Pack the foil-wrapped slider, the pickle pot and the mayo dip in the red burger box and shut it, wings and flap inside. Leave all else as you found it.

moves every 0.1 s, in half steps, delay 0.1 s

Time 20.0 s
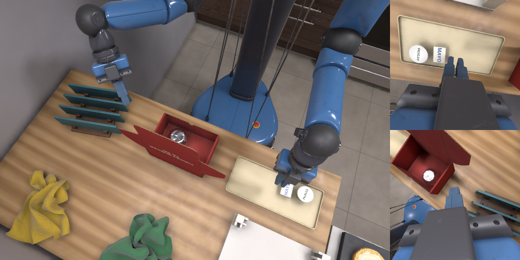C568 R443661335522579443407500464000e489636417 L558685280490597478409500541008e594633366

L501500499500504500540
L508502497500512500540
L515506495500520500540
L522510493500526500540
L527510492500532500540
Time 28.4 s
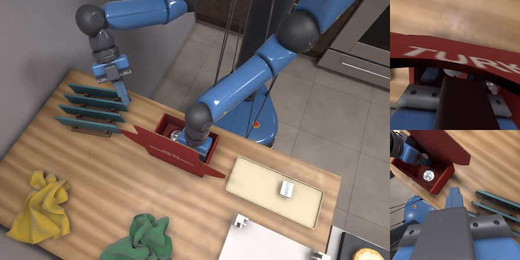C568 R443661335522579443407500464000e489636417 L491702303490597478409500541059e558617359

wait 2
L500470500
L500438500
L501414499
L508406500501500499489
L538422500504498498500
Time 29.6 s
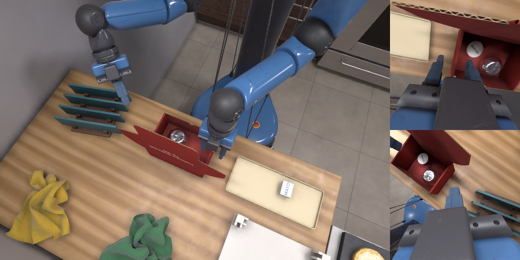C568 R443661335522579443407500464000e489636417 L513680301492598483408499539048e577629366

L598524465504498498500
L595530459503498497500
L593532455503498497500
L593530455503498497500
L593530455503498497500
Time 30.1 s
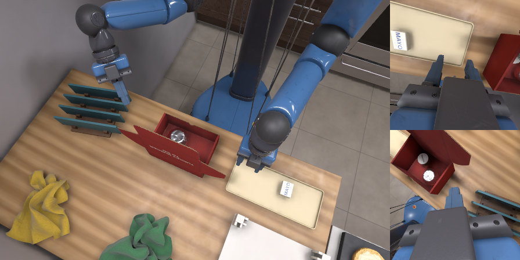C568 R443661335522579442407500464000e489636417 L540687290494599487407500537048e588632365

L593532455504498498500
L589530457
L581526460501498499500
L562520468
L546514477501500499500
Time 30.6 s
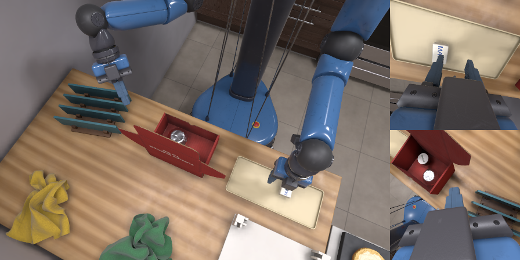C568 R443661335522579443407500464000e489636417 L564695279495599490407499536048e594631359

L524506489
hold
hold
hold
L500500500
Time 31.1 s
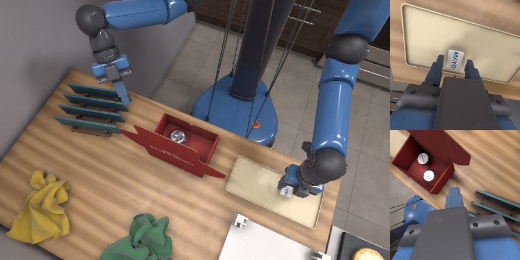C568 R443661335522579443407500464000e489636417 L568697277496599491407500536048e594630358

L500510500
L500526500500498500500
L500532500500498500497
L500526500
L500514500
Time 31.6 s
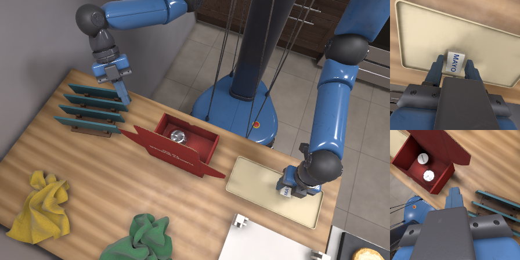C568 R443661335522579443407500464000e489636417 L568702277496599491406500535047e594630357

L499506501500500500497
hold
L500498500
hold
hold
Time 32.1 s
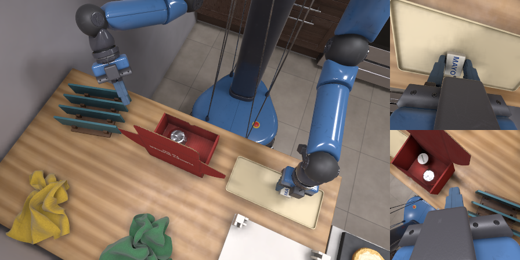C568 R443661335522579443407500464000e489636417 L568703277496599491406500535041e594630357

hold
L500500500500500500497
hold
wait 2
L500500500500500500497
hold
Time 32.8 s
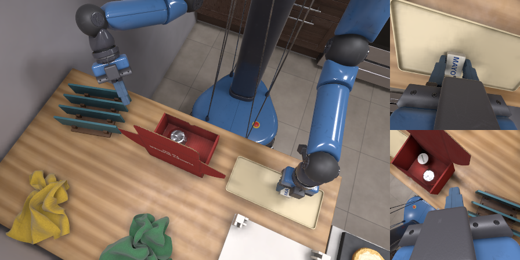C568 R443661335522579443407500464000e489636417 L568703277496599491406500535036e594630357

L501500501500500500497
hold
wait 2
R504488496500496508536 L496472502
R507478490501494520500 L489446506
R509468487502490527500 L468434517
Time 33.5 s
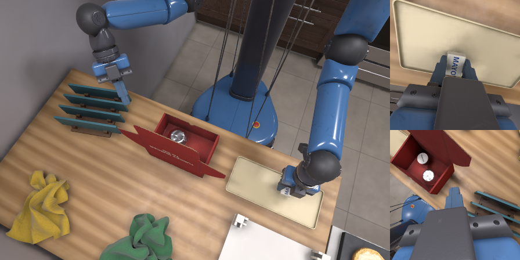C568 R443659334519580443407496463000e489636417 L567699277496599491406500535035e594630357

R512462484501488531500 L447436530500502500500
R511460480501488534500 L428452540
R511460480501488534500 L416470547500502500500
R509458481501488534500 L411478549500504500500
R511458480503488535500 L410480547
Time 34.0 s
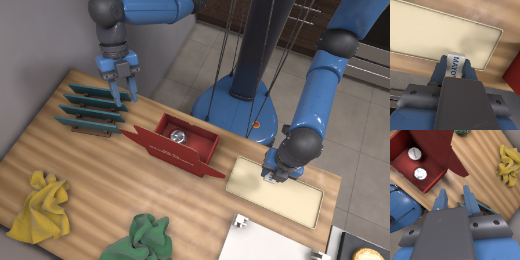C568 R446648329498584446419466452036e492636415 L547686288496599490407500537035e589632363

R512456478501488537500 L411480549500502500500
R513456480500486535500 L411480549
R512456481501486534500 L410482550501502501500
R511456480503488535500 L410486550501504501500
R511456480503488535500 L410490550
